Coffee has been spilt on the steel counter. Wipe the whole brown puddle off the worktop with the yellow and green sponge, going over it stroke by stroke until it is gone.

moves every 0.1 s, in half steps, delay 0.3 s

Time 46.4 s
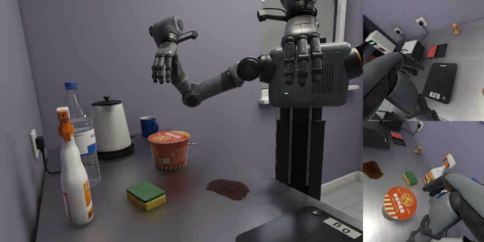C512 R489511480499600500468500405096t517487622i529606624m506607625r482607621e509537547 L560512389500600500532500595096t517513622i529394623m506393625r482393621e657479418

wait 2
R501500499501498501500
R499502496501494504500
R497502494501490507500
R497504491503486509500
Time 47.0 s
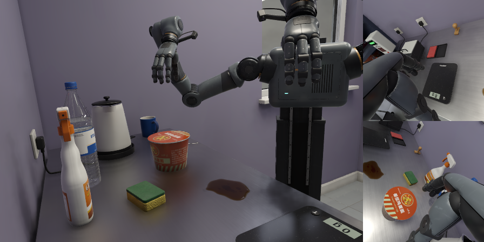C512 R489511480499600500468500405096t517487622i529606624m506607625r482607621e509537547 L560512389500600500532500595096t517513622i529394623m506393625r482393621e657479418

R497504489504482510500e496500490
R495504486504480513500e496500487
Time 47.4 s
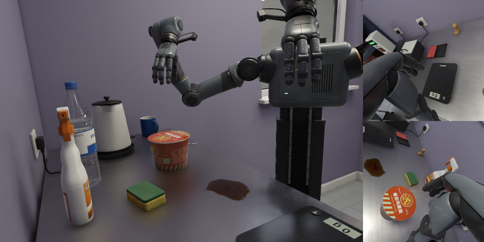C512 R488512479494600502477501403096t517487622i529606624m506607625r482607621e509536547 L560513389500600500532500595096t517513622i529394623m506393625r482393621e657479418

R493510479508468520500e495496486
R490508476508464523500e494496489
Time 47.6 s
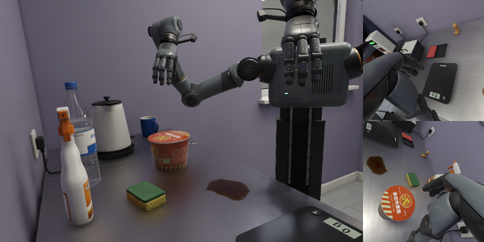C512 R487512477488599503485501401096t517487622i529606624m506607625r482607621e509536545 L560512389500600500532500595096t517513622i529394623m506393625r482393621e657479418

R489508472507462524500e495496486
R489508469507460527500e495496483
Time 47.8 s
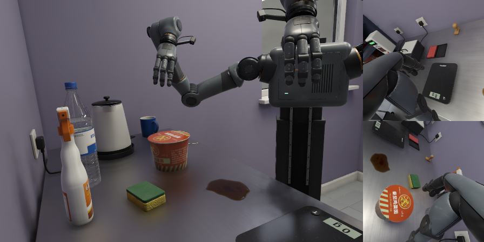C512 R486513475481598504496503400096t517487622i529606624m506607625r482607621e508536544 L560513389500600500532500595096t517513622i529394623m506393625r482393621e657479418

R489508466507456530500e495496483
R489510463508452531500e495496483
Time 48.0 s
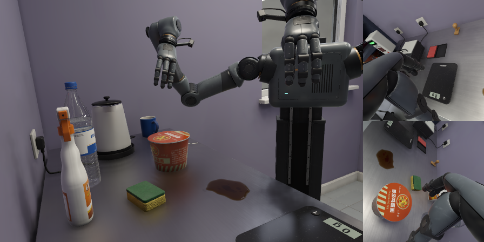C512 R484514472472596504510507401096t517487622i529606624m506607625r482607621e508535542 L560513389500600500532500595096t517513622i529394623m506393625r482393621e657479418

R488510459509450533500e495496483
R486510457509448535500e495492480
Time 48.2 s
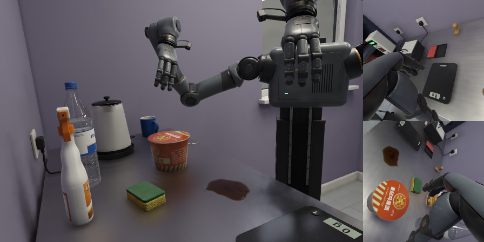C512 R483515468461592501525512404096t517487622i529606624m506607625r482607621e507535541 L560512389500600500532500595096t517513622i529394623m506393625r482393621e657479418

R486508455511446537500e495494480
R488508450511442540500e493492479
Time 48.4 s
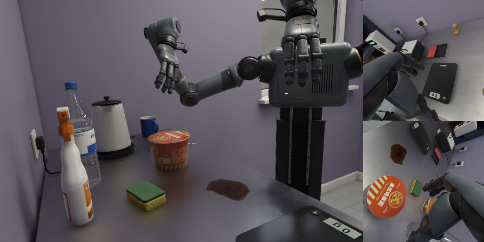C512 R481516463451587496541519411096t517487622i529606624m506607625r482607621e506535539 L560513389500600500532500595096t517513622i529394623m506393625r482393621e657479418

R489508446511440540500e493490479
R491508445512438541500e495492480
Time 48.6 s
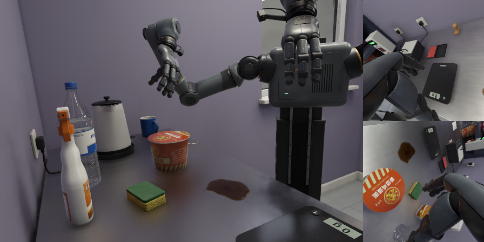C512 R479517458441580489555529421096t517487622i529606624m506607625r482607621e506534537 L560512389500600500532500595096t517513622i529394623m506393625r482393621e657479418

R492508443512436544500e495492480
R494508442511436545500e496494479
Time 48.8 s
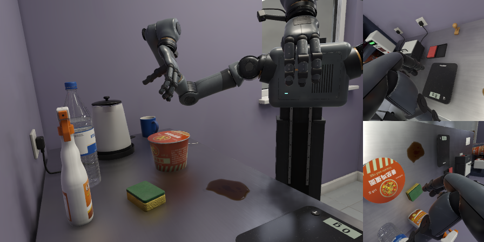C512 R477517452433571478565542437096t517487622i529606623m506607625r482607621e505533534 L560513389500600500532500595096t517513622i529394623m506393625r482393621e657479418

R498508441514434545500e495488480
R499508439514432545500e495486480
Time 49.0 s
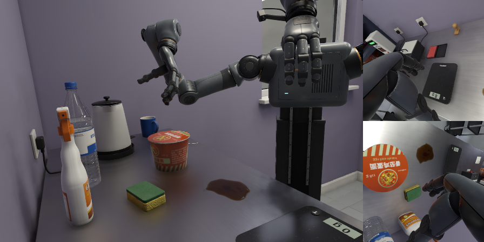C512 R476518445430561465571555456096t517487622i529606623m506607625r482607621e504531532 L560512389500600500532500595096t517513622i529394623m506393625r482393621e657479418

R502508439514432545500e496490482
R505510439515432547500e496488482
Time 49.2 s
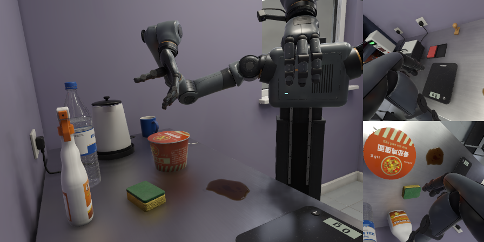C512 R475518438430551450568569476096t517487622i529606623m506607625r482607621e503531529 L560512389500600500532500595096t517513622i529394623m506393625r482393621e657479418

R508512442515432550500e496486482
R511514445516432548500e497490483
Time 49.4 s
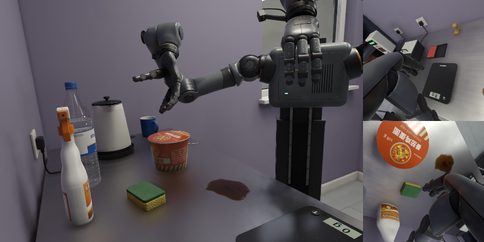C512 R476519431437543435559581497096t517487622i529606623m506607625r482607621e503529527 L560513389500600500532500595096t517513622i529394623m506393625r482393621e657479418

R512514446518432547500e497488480
R513516448518430547500
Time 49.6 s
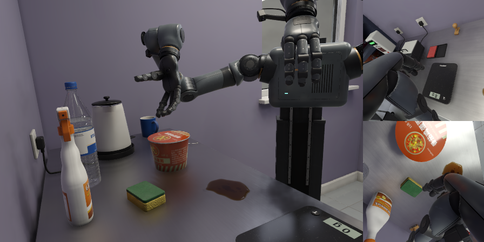C512 R476520423448537423541590516096t517487622i529606623m506607625r482607621e502527525 L560512389500600500532500595096t517513622i529394623m506393625r482393621e657479418

R515518455518432547500
R516522459519434546500
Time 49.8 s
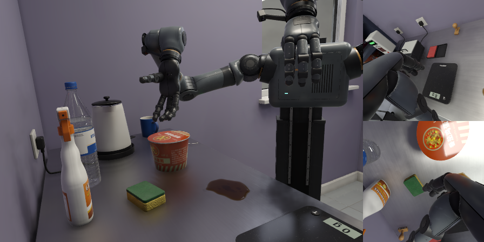C512 R478522417463535414518594530096t517487622i529606623m506607625r482607621e502526523 L560512389500600500532500595096t517513622i529394623m506393625r482393621e657479418

R515524463519434546500
R513524468521434544500
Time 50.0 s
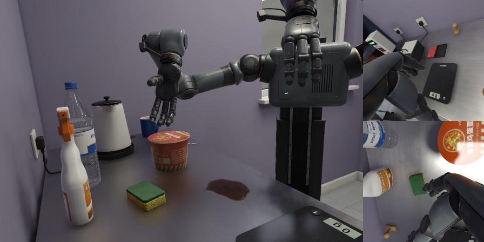C512 R480524411481536409492592538096t517487622i529606623m506607625r482607621e501524520 L560513389500600500532500595096t517513622i529394623m506393625r482393621e657479418

R512526472521436544500
R510528476522438543500
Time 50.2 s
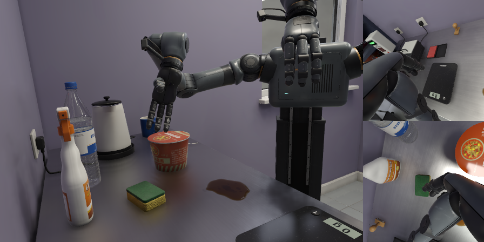C512 R482527406497541409467585540096t517487622i529606623m506607625r482607621e501523519 L560513389500600500532500595096t517513622i529394623m506393625r482393621e657479418

R507530482522440543500
R506528486522444540500
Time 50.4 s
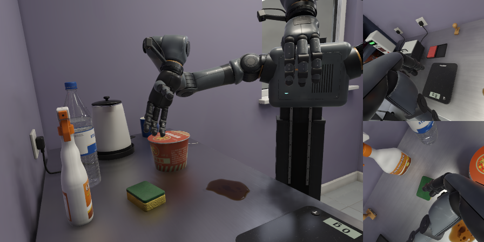C512 R484530403512550414443574535096t517487622i529606623m506607625r482607621e501521517 L560513389500600500532500595096t517513622i529394623m506393625r482393621e657479418

R504528490524446538500e499484490
R500528494522446537500e497478494
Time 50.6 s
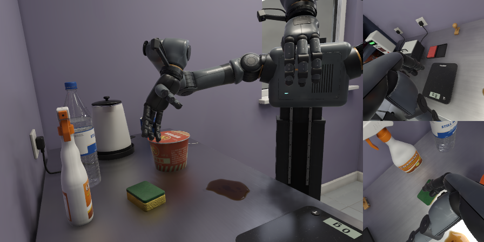C512 R485533401522560423425561526096t517487622i529606623m506607625r482607621e501520515 L560513389500600500532500595096t517513622i529394623m506393625r482393621e657479418

R497526497521450536500
R496526499522452534500
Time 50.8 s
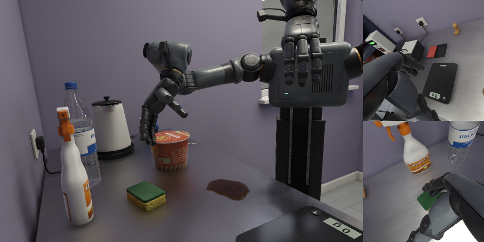C512 R486537400528570434413547513096t517487622i529606623m506607625r482607621e501519514 L560513389500600500532500595096t517513622i529394623m506393625r482393621e657479418

R493524501522456531500
R490522501521458530500e500490494
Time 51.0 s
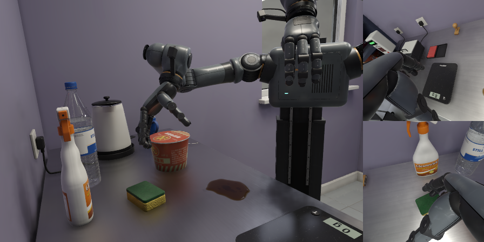C512 R486541400529579446406533498096t517487622i529606623m506607625r482607621e500516513 L560513389500600500532500595096t517513622i529394623m506393625r482393621e657479418

R489522503521462527500e500488494
R489518506518466524500e499486499
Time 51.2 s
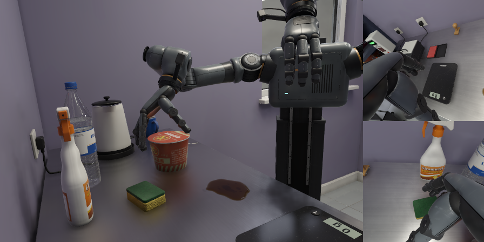C512 R485544400527587459404522483096t517487622i529606623m506607625r482607621e500515512 L560512389500600500532500595096t517513622i529394623m506393625r482393621e657479418

R490516507517468523500e499490501
R489514506517470520500e500492497
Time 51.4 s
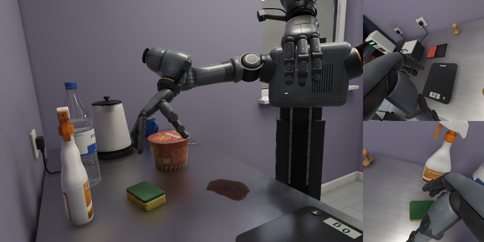C512 R484546401523593471406513469096t517487622i529606623m506607625r482607621e500514512 L560512389500600500532500595096t517513622i529394623m506393625r482393621e657479418

R489512506515474519500
R489510506514478517500
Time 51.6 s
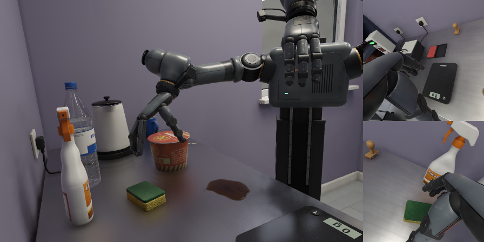C512 R482549402517596480409507458096t517487622i529606623m506607625r482607621e500513511 L560513389500600500532500595096t517513622i529394623m506393625r482393621e657479418

R490510504511480514500
R491506503510484510500
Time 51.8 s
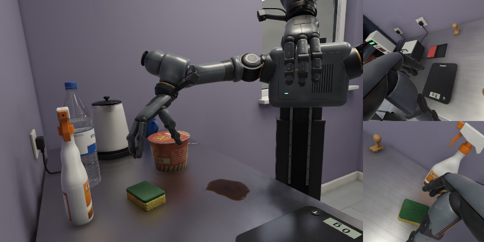C512 R481550402512599488414504448096t517487622i529606623m506607625r482607621e500512511 L560512389500600500532500595096t517513622i529394623m506393625r482393621e657479418

R493506504508488509500
R496504504507492507500
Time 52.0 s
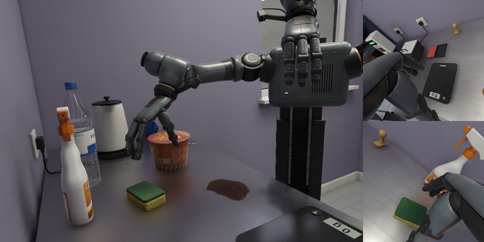C512 R479552403506600494419501442096t517487622i529606623m506607625r482607621e500512510 L560513389500600500532500595096t517513622i529394623m506393625r482393621e657479418

R497502503504494504500
hold
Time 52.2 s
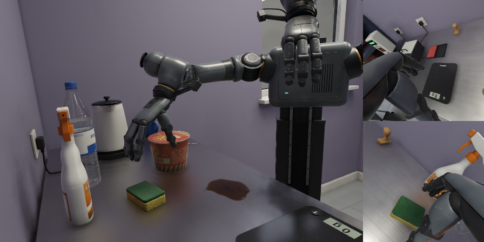C512 R478552404503600498422501437096t517487622i529606623m506607625r482607621e500511510 L560513389500600500532500595096t517513622i529394623m506393625r482393621e657479418

hold
hold
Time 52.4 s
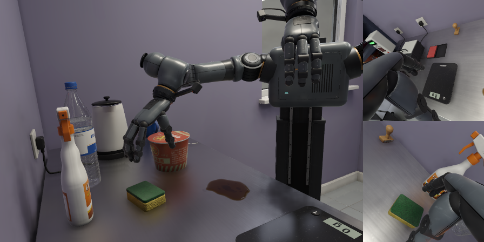C512 R478553404501600500424500435096t517487622i529606623m506607625r482607621e500511510 L560513389500600500532500595096t517513622i529394623m506393625r482393621e657479418

R493514490t500501500i500499500r500497500
R483532480t500506502i500497501m500498500r501494500
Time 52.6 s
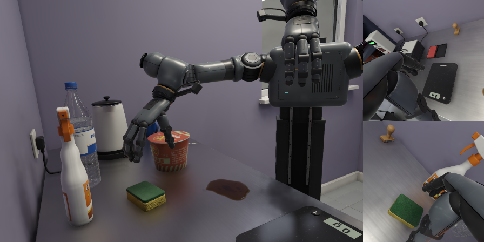C512 R478553404500600500425500434096t517487622i529606623m506607625r482607621e500511510 L560513389500600500532500595096t517513622i529394623m506393625r482393621e657479418

R476550470t500502501i500499501r500498500
R474560467t500506501i499494501m500493500r500495500
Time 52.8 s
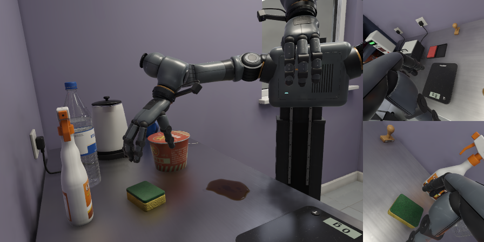C512 R477553404500600500425500434096t517487622i529606623m506607625r482607621e500511510 L560512389500600500532500595096t517513622i529394623m506393625r482393621e657479418

R479562476t500506501i499493501m500490500r500495500
R490560487t500505501i499494500m500493500r500495500
